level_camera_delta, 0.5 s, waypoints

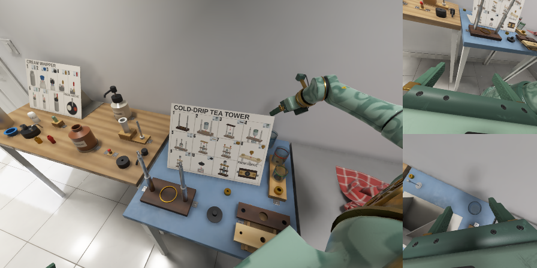R 349 437 606, -19 81 55, 94 -2 35, 84. L -381 611 55, 48 42 77, 86 -5 -51, 110. Base. Head -29 44. Camera 667, 0 69 72, 100 0 0

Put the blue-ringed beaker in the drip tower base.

R504636517489544501500 L500500500 B500500500 E500500
